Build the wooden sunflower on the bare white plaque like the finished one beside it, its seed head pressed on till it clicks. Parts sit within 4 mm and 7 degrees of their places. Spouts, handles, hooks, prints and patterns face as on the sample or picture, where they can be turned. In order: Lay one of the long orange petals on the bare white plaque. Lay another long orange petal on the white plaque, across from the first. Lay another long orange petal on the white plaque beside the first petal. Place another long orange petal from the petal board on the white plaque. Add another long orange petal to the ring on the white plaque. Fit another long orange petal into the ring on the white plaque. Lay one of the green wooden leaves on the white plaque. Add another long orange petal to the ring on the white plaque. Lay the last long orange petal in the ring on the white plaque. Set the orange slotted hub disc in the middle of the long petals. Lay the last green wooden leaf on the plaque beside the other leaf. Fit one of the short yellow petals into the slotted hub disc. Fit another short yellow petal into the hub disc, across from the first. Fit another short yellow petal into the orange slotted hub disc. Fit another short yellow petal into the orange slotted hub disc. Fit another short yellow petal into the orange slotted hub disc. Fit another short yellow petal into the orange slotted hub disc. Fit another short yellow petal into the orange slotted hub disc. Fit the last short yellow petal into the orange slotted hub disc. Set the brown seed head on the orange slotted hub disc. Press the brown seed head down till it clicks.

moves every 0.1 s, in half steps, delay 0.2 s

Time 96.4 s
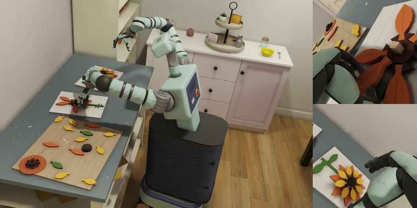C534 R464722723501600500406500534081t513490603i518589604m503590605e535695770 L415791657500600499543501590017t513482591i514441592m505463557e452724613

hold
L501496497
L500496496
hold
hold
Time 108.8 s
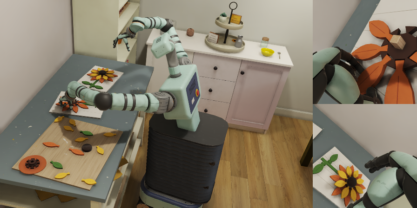C534 R464722723501600500406500534081t513490603i518589604m503590605e535695770 L391794648504600497590495456017t514482591i514442591m505463557e456730582

Lt500499500i500501500
Lt500501500i500499500
Lt500502500i500499500
Lt500503500i500498500
Lt500503500i500498500
L504496500t500503500i500497500
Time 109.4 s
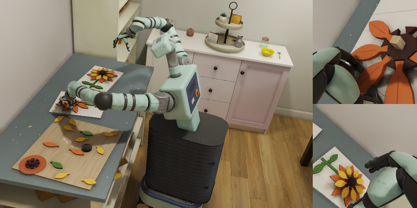C534 R464722723501600500406500534081t513490603i518589604m503590605e535695770 L391794648504600498590495456019t514484591i514440592m505463557e456730582

Lt500501500
hold
Li500498500
hold
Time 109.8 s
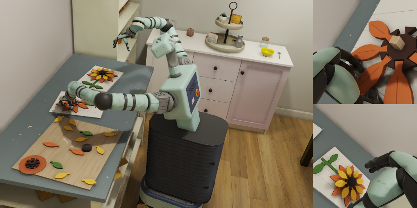C534 R464722723501600500406500534081t513490603i518589604m503590605e535695770 L391794648504600498590495456024t514486591i514436592m505463557e456729582

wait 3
L502480499t499501500i499499500m500500503
L503468497m500500504
L506474487500494500500m500500504
L508484471500488500500m500500503
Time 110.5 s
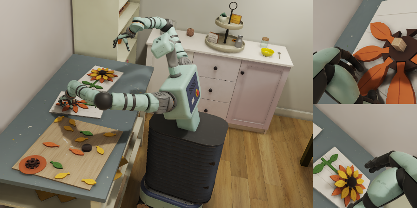C534 R464722723501600500406500534081t513490603i518589604m503590605e535695770 L391790647504600498590495457025t513487591i513435592m505463560e456728582

L510492451501482502500
L511496431501476504500
L513496415501470504500
L517496407501466502500
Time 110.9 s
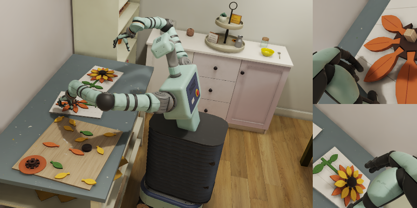C534 R464722723501600500406500534081t513490603i518589604m503590605e535695770 L392789637503600499595497468025t513487591i513435592m505463562e460726574

L518498405501466502500
L516498405500466504500
L516496405499464503500
L516496405499464503500
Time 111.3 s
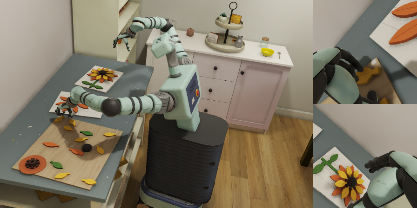C534 R464722723501600500406500534081t513490603i518589604m503590605e535695770 L395789616500600500600500494025t513487591i513435592m505463562e469725562

L515496403499464503500
L518496405500466500500
L518496405500466500500
L516496405498464501500
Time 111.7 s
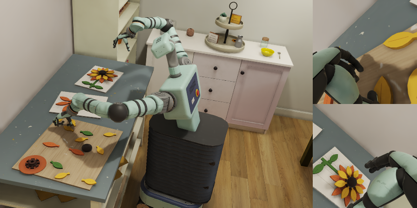C534 R464722723501600500406500534081t513490603i518589604m503590605e535695770 L399789592499600501597501524025t513487591i513435592m505463562e478725553

L516496405497464499500
L514496406499464498500
L516496405500464500500
L516496405498466501500
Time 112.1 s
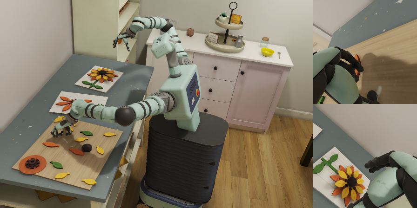C534 R464722723501600500406500534081t513490603i518589604m503590605e535695770 L401789573499600500588501547025t513487591i513435592m505463562e486725548

L516496405498466501500
L517496407500464500500
L517496407500464500500
L515496408498466501500
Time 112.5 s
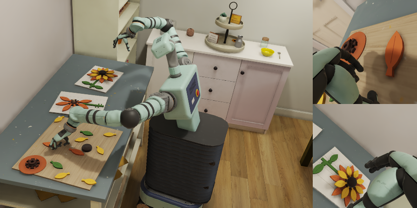C534 R464722723501600500406500534081t513490603i518589604m503590605e535695770 L405789549499600500570501572025t513487591i513435592m505463562e491725544

L513496419498470501500
L511498437498476501500
L509502458498484501500
L507504474499490498500
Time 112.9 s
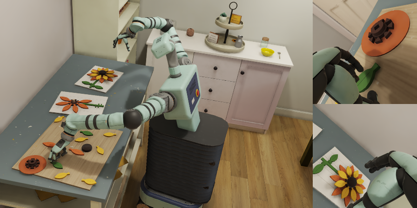C534 R464722723501600500406500534081t513490603i518589604m503590605e535695770 L407789534499600500555501584025t513487591i513435592m505463562e493725544

L504502488
hold
L503496501498500501500
hold
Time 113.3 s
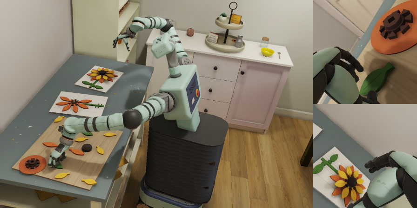C534 R464722723501600500406500534081t513490603i518589604m503590605e535695770 L408791530500600499551501586025t513487591i513435592m505463562e492725544

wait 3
L503496503
hold
L501496504
hold
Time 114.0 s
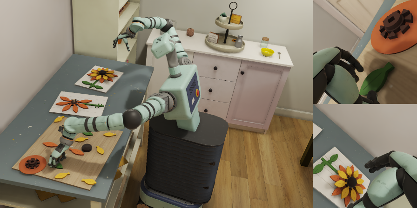C534 R464722723501600500406500534081t513490603i518589604m503590605e535695770 L408791530500600499551501586025t513487591i513435592m505463562e492725544

L503496501
hold
L503500501
L503508501501500502500
L504512500
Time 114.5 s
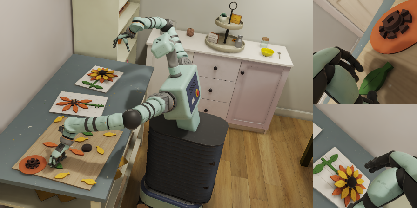C534 R464722723501600500406500534081t513490603i518589604m503590605e535695770 L408791530500600499551501586025t513487591i513435592m505463562e492725544

L503512501
L503510501
L503504501
L503500501
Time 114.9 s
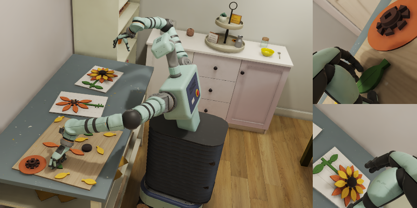C534 R464722723501600500406500534081t513490603i518589604m503590605e535695770 L408794530499600499551501586025t513487591i513435592m505463562e491726544

hold
hold
Lt500498500i500503500
Lt501495500i501505500
hold
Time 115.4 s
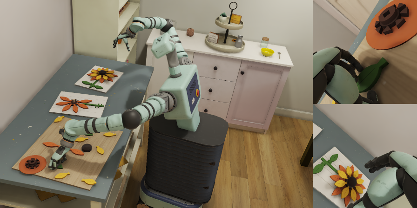C534 R464722723501600500406500534081t513490603i518589604m503590605e535695770 L408795530499600499551501586025t513487591i513435591m505463562e491726544

Li501505500
Li500505500
Li500505500
Lt500501500i500501500
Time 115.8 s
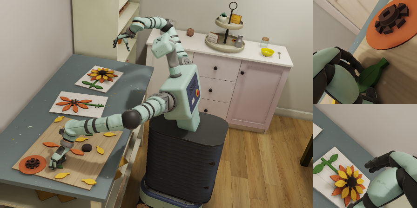C534 R464722723501600500406500534081t513490603i518589604m503590605e535695770 L408795530499600499551501586018t514483590i514441591m505463562e491726544

Lt500499499i501502499m500500497
Li500502499
Lt500496499i500504499
Lm500500497
L503498501
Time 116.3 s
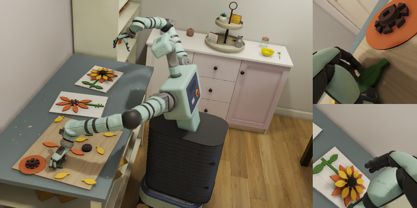C534 R464722723501600500406500534081t513490603i518589604m503590605e535695770 L408795530499600499551501586017t514482590i514441591m505463559e491726544

hold
L503496501t500498500m500500497
L503482501
L503466501
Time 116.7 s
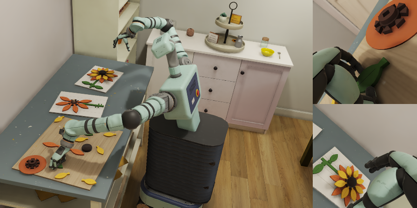C534 R464722723501600500406500534081t513490603i518589604m503590605e535695770 L408795530499600499551501586016t514481590i514441591m505463556e491726544

L506466509499494503500t500499499i501503499
L508474520498488505500m500500501
L509480533496484506500
L511484543495476509500i500503500m500500502
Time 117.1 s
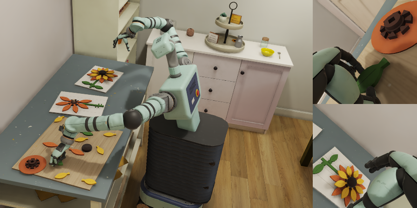C534 R464722723501600500406500534081t513490603i518589604m503590605e535695770 L409789533496600498545503589017t514481590i514441591m505463555e493725544

L514484550496470512500
L516486556497468514500
L516486561497468514500
L516486561499468513500i501504499
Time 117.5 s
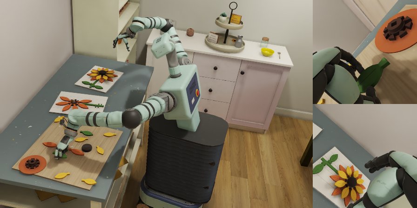C534 R464722723501600500406500534081t513490603i518589604m503590605e535695770 L410787543489599494527509596017t514481590i514441592m505463557e491725545

L516488561502468514500i501505498
L516490561503468514500t500498500m500500499
L516490561504470511500m500500498
L516490561506470510500
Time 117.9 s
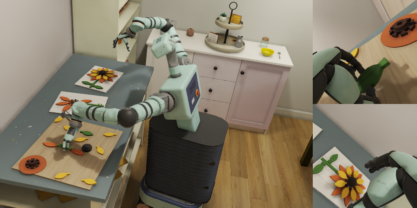C534 R464722723501600500406500534081t513490603i518589604m503590605e535695770 L413785556480597491501510599017t514481590i514441592m505463557e486725547

L516490561508470510500
L516492561510472509500
L516492561509472507500e466496529
L517494558509472505500
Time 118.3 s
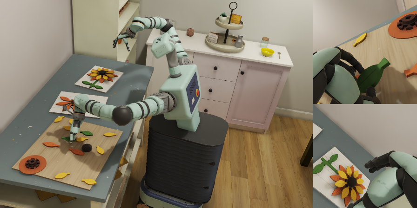C534 R464722723501600500406500534081t513490603i518589604m503590605e535695770 L416783569474596491478503598017t514482591i514441591m505463555e480726551

L515494559510474504500
L516496561512476504500i500503499
L515496559512476504500t499499499e471496531
L515496559512474502500m500500501
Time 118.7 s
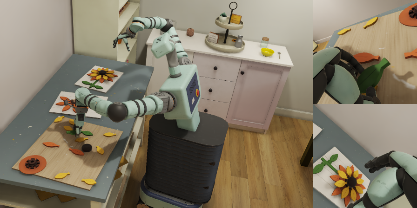C534 R464722723501600500406500534081t513490603i518589604m503590605e535695770 L420783584471596493457493590017t514482591i514441591m505463555e474726557

L515496559513476499500t500499499
L515498559513476499500m500500502e475500529
L515498559513476499500
L515498559512478497500
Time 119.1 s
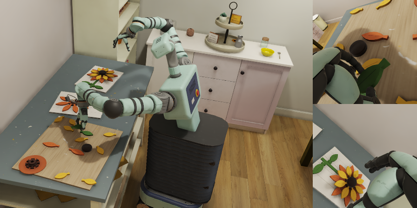C534 R464722723501600500406500534081t513490603i518589604m503590605e535695770 L422783595472596496442487581017t514482590i514441591m505463556e468725563

L512500558511478496500
L512500558511478496500
L515500559510480494500
L515500559510480494500
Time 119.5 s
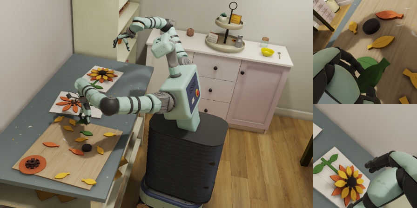C534 R464722723501600500406500534081t513490603i518589604m503590605e535695770 L425784608475597499429482568017t514482590i514441591m505463557e463727569

L515502559510480494500
L515502559508480493500
L513502559508480493500
L513502559508480493500
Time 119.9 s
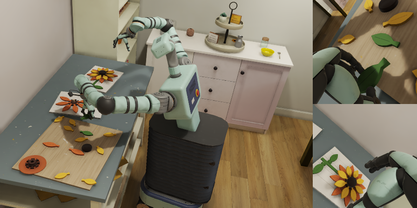C534 R464722723501600500406500534081t513490603i518589604m503590605e535695770 L428785622480598502418482555017t514482590i514441591m505463557e458731576

L514502557505480491500
L514502557503482492500
L513502559503482492500
L515502559503482492500
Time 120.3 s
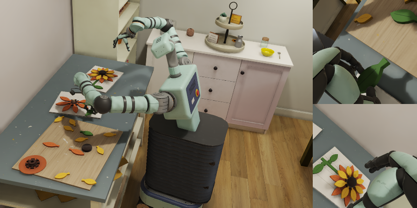C534 R464722723501600500406500534081t513490603i518589604m503590605e535695770 L430786635486599503410486541017t514482590i514441591m505463557e454736584

L515502559503484492500
L513502559503484492500
L515502559501484493500
L515502559500484494500
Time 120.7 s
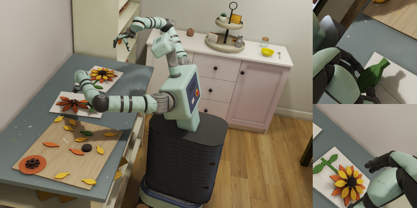C534 R464722723501600500406500534081t513490603i518589604m503590605e535695770 L433787650492600503404492527017t514482590i514441591m505463557e451741594

L515502559500486494500e492528555
L514502557500486494500
L514502557500486494500
L513504555498486494500
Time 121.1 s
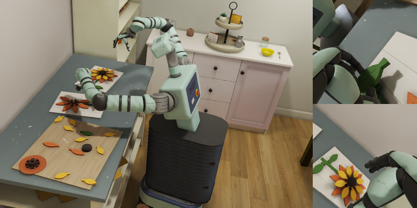C534 R464722723501600500406500534081t513490603i518589604m503590605e535695770 L436788661497600502402497518017t514482590i514441591m505463557e450746604

L511506548499488496500
L509506539499492498500
L509510527499494498500
L506512515
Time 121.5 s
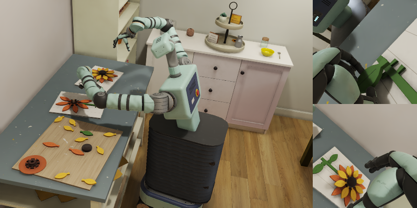C534 R464722723501600500406500534081t513490603i518589604m503590605e535695770 L438790673501600500400501509017t514482590i514441591m505463557e450749614

L504506505
hold
hold
hold
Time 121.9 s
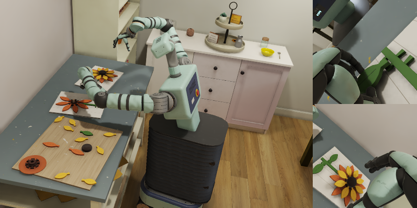C534 R464722723501600500406500534081t513490603i518589604m503590605e535695770 L439792674501600500400501508017t514482590i514441591m505463557e450751616

hold
L503498497
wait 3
L504498499
L506498500
L506500500
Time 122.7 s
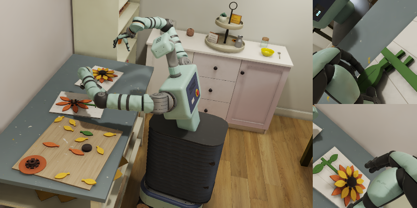C534 R464722723501600500406500534081t513490603i518589604m503590605e535695770 L439792674501600500400501508017t514482590i514441591m505463557e450751616

L506502500
L506502500
L508502499
L506502498
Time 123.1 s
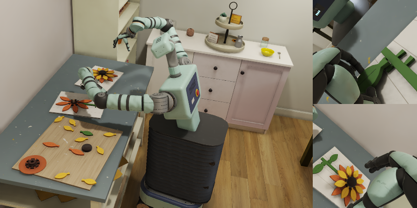C534 R464722723501600500406500534081t513490603i518589604m503590605e535695770 L440793674501600500400501508017t514482590i514441591m505463557e450752615

L501502497
L502502499
L502502499
hold
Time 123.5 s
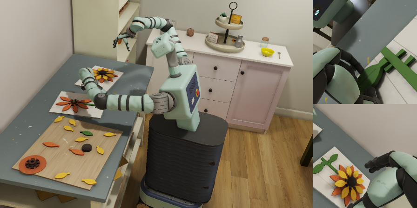C534 R464722723501600500406500534081t513490603i518589604m503590605e535695770 L440794674501600500400501508017t514482590i514441591m505463557e450753615

hold
hold
Lt499500500i500502500
Lt499500500i500501500
L501496497t500501500i500499500
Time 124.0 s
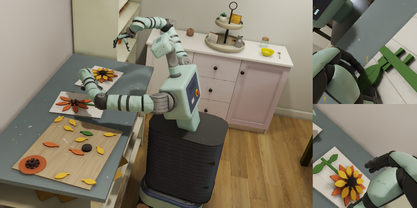C534 R464722723501600500406500534081t513490603i518589604m503590605e535695770 L440794674501600500400501508017t514482591i514441592m505463557e450753615

Lt500502500i500498500
Lt500503500i500498500
Lt500503500i500497500
Li500497500m500500501
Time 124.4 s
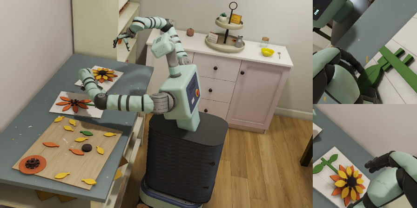C534 R464722723501600500406500534081t513490603i518589604m503590605e535695770 L440794674501600500400501508020t513484591i514439592m505463557e450753615

Lm500500503
Lm500500504
Lm500500504
hold
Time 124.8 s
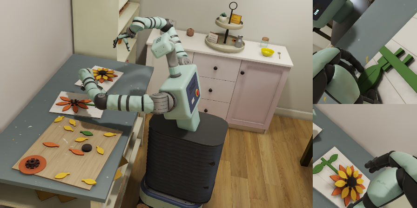C534 R464722723501600500406500534081t513490603i518589604m503590605e535695770 L440794674501600500400501508023t514486591i514436592m505463559e450753615

hold
hold
hold
L504482499t500501500i500498500
L503468497
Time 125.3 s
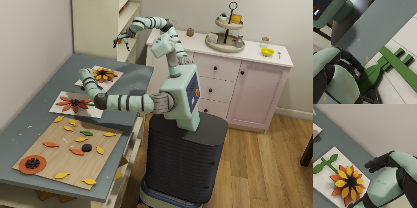C534 R464722723501600500406500534081t513490603i518589604m503590605e535695770 L440794674501600500400501508024t514486591i514436592m505463562e450753615

L502472484500496500500i499499500
L499484466500490500500
L495492444500484500500
L492496421500478500500e505522422
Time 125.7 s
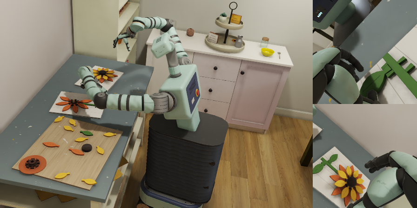C534 R464722723500600500406500534081t513490603i518589604m503590605e535695770 L439789669501600500400501502025t514487591i513435592m505463562e450751611

L492496404500472500500
L490498396499468498500
L490498394499468498500
L491498392499468498500
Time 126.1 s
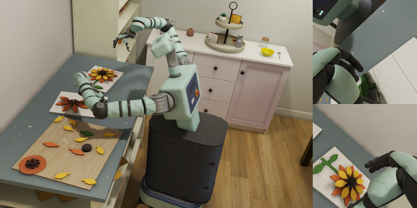C534 R464722723501600500406500534081t513490603i518589604m503590605e535695770 L437789651500600501401500483025t514487591i513435592m505463562e453755590

L491496392500468500500
L490496394500468500500
L490496394497468499500
L490496394497468499500e549488433
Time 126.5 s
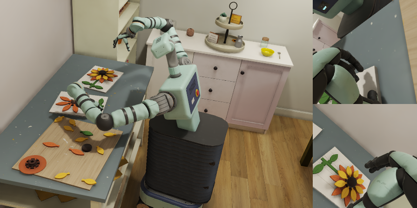C534 R464722723501600500406500534081t513490603i518589604m503590605e535695770 L434789627500600501409501459025t514487591i513435592m505463562e462754568

L490496394500468500500
L490496394500468500500
L490496394497468499500
L490496394497468499500
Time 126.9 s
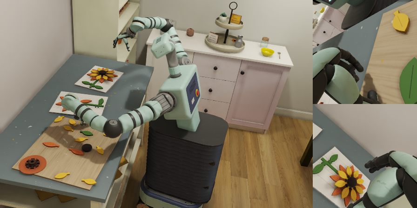C534 R464722723501600500406500534081t513490603i518589604m503590605e535695770 L431789603500600502422501438025t514487591i513435592m505463562e473750554

L490496396498468501500
L490494396498468501500
L492494395500468500500
L491496398498470501500
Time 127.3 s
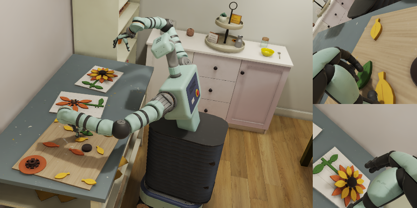C534 R464722723501600500406500534081t513490603i518589604m503590605e535695770 L428788576501600502442502418025t514487591i513435592m505463562e482742546

L492496411498474501500
L495498429498478501500
L498504453498484501500
L500508472498490501500
